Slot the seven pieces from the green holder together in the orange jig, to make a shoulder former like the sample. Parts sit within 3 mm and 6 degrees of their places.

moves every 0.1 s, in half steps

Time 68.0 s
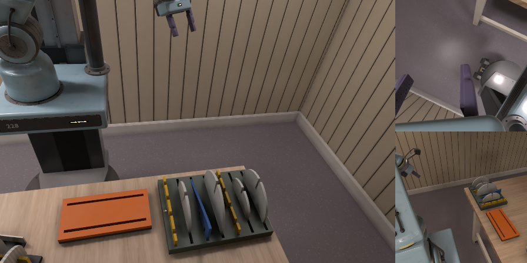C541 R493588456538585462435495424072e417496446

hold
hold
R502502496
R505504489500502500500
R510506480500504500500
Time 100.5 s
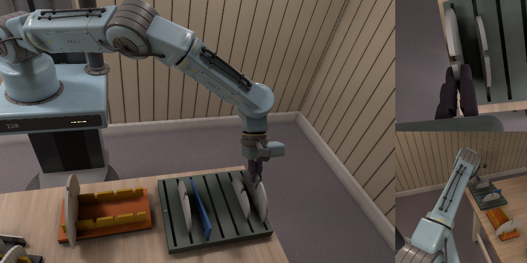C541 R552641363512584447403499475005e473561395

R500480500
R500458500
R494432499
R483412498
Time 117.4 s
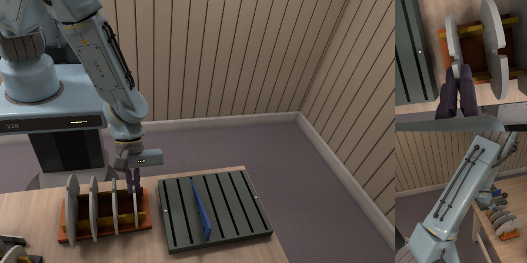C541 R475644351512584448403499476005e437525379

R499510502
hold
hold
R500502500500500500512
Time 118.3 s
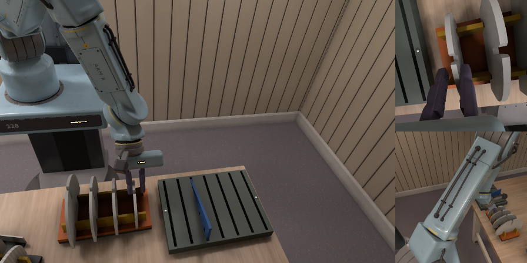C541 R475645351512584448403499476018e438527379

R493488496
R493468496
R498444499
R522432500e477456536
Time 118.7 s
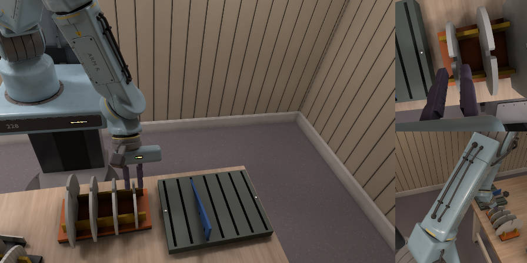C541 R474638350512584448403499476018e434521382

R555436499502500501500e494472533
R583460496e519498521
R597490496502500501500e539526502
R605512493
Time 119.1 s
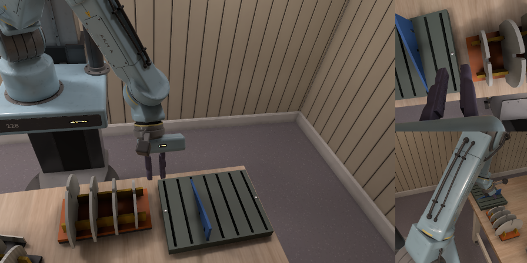C541 R490629350512585449403499476018e437520386

R604522495502500501500
R598534497
R590550495
R565564495
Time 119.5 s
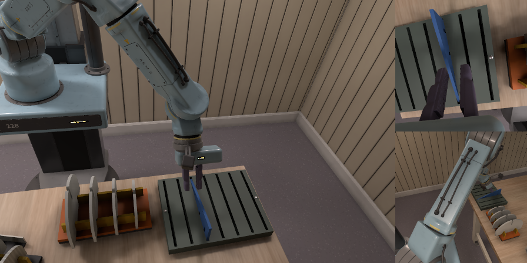C541 R511637348511586450403498476018e450534384

R530574498500500500500
R507564499
R500544500
R498522499
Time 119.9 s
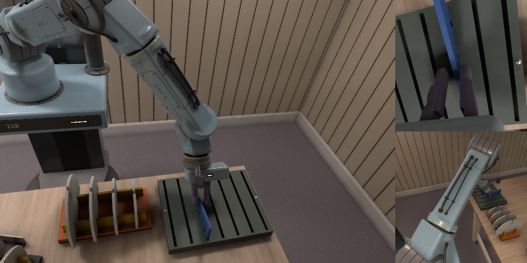C541 R515650348511586450403498476018e457544383

hold
hold
R502500501501500498494
R504502502
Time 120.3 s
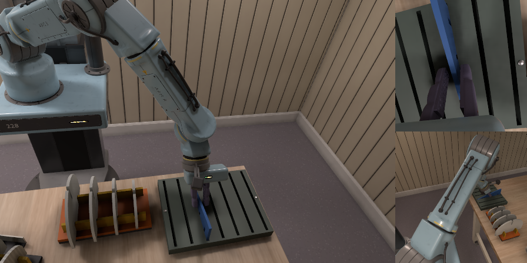C541 R515651348511586450403499476015e457545383

R505502503
R505502503
hold
hold
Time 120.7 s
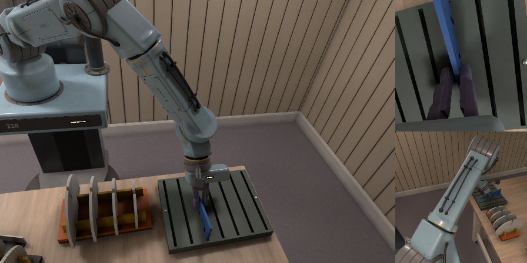C541 R516651349511586450403499476012e458545383

R500500500500500500488
hold
hold
hold
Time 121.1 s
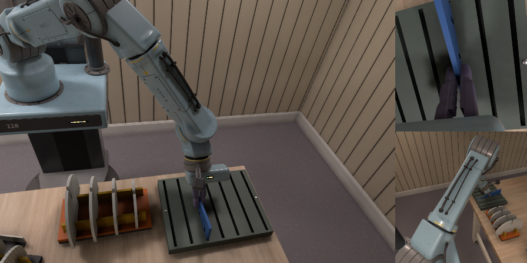C541 R516651349511586450403499476005e458545383

hold
hold
R500496500
R500476500
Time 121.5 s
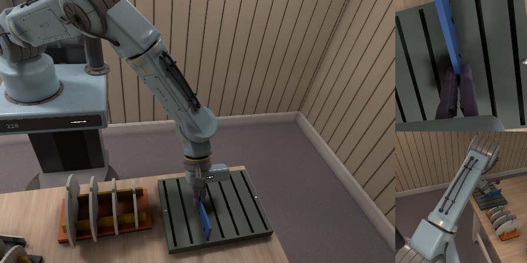C541 R516651349511586450403499476005e458545383

R498456499500502500500
R488448498500512500500
R475450496500526500500e479468502
R462458496500534500500
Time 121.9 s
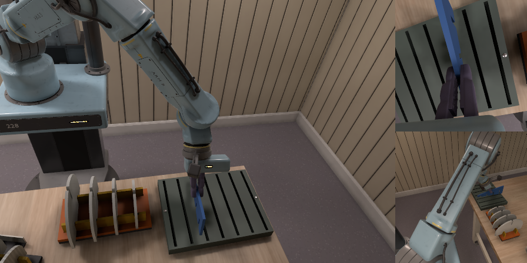C541 R512639348505586449401500489005e454538384

R455468495499536502500
R451474495499538502500
R451474495500540500500
R449474494500540500500
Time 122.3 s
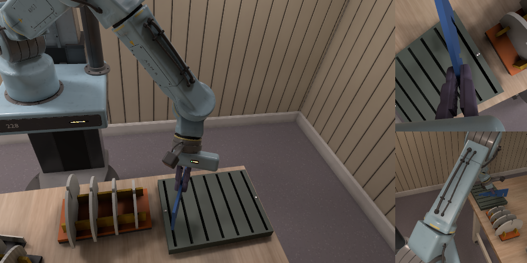C541 R502633347490586449402500518005e450533385

R451476495500538500500
R451478495500538500500
R449478494500538500500
R448478496499540502500
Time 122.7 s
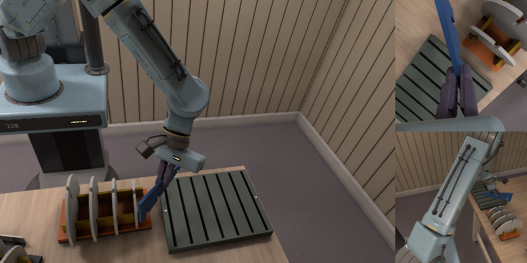C541 R490628346477586454411500546005e447529386

R450478497499538502500
R451478495502538501500
R449478494502540501500
R451478495500538500500
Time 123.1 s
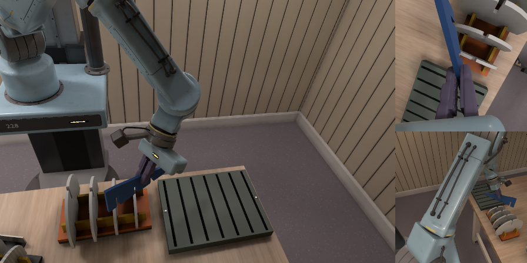C541 R480624345464586463428500570005e442525385

R452480498500538500500
R448478496500538500500
R448480496500538500500
R450482497499538502500
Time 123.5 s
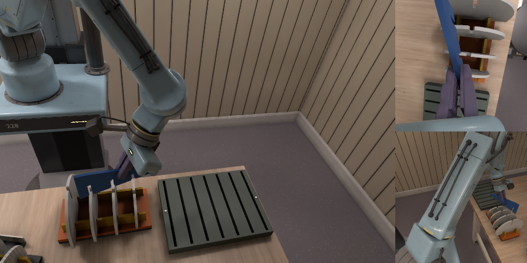C541 R468619344455586474451501587005e437521384

R451482495499538502500
R454486497500534500500
R459492497500530500500
R476504499500520500500
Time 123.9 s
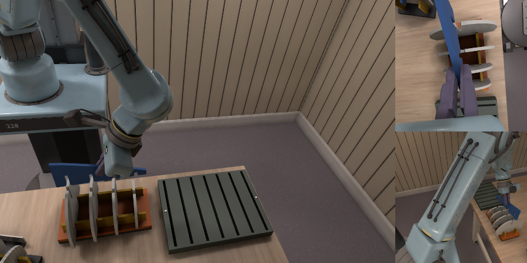C541 R459617344450586485474501597005e433519383

R489512499500510500500
R496510498
R500504500
R500500500500500500500
hold
R500502500
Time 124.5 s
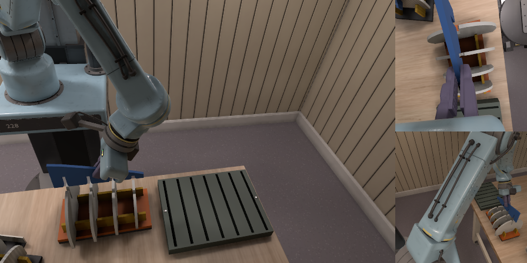C541 R458618344450586487476501597005e433520382

R500510500
R500520500501502498500
R500526500
R499530502
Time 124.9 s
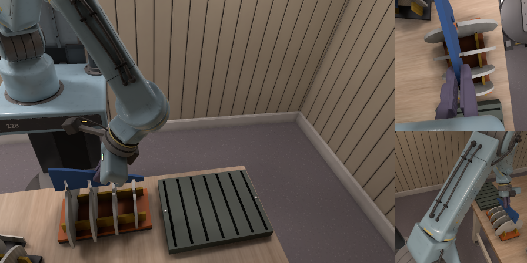C541 R458622343450586488477501597005e434522381

R499536502
R500542500
R500546500e511528479
R500548500
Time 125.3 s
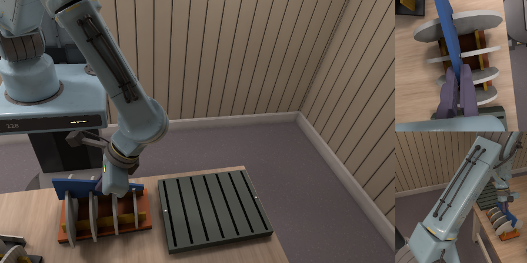C541 R458631344450586488477501597005e436527377

R498542499
R500534500
R500522500
R500514500
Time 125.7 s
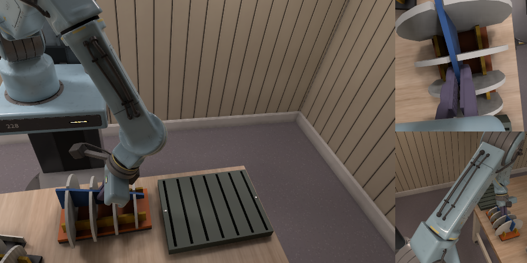C541 R458639344450586487477501597005e439531374

R500506500
hold
hold
hold
R500500500500500500512
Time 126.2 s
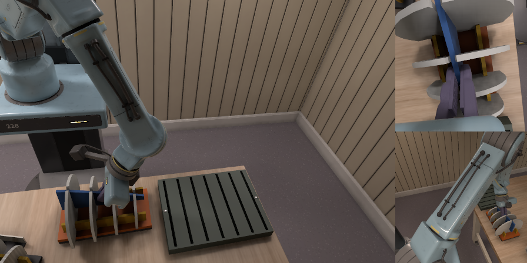C541 R458639344450586487477501597005e439532374

hold
hold
hold
R499496502
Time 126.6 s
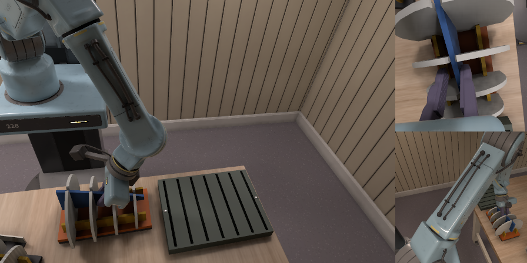C541 R458639344450586487477501597018e439532374

R499490506
R498476508
R500460504
R502440501
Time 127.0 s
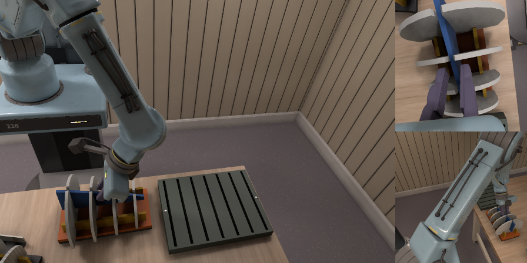C541 R458634345450586487477501597018e437528376

R504420500
R510414503
R518424505
R520448506
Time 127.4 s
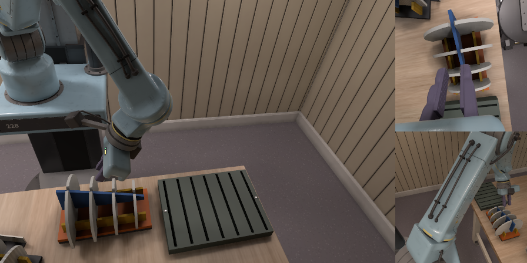C541 R460617345451586487477501597018e433519383

R516470504
R512484504
R506494501
hold
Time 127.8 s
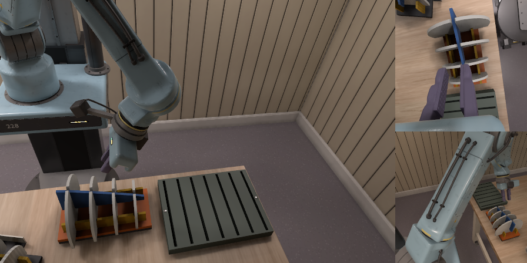C541 R463613346451586488477501597018e433518385

hold
hold
hold
hold
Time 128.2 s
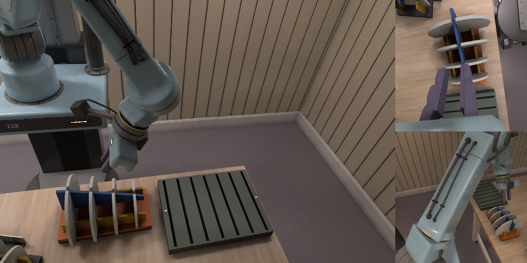C541 R463613346450586488477501597018e433518385

hold
hold
hold
hold
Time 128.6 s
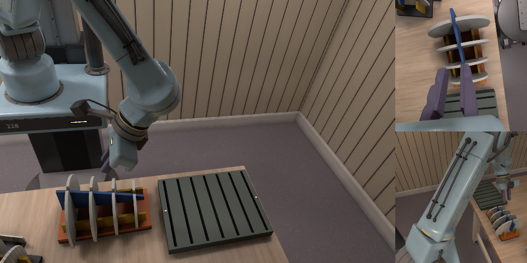C541 R463613346450586488477501597018e433518385

done
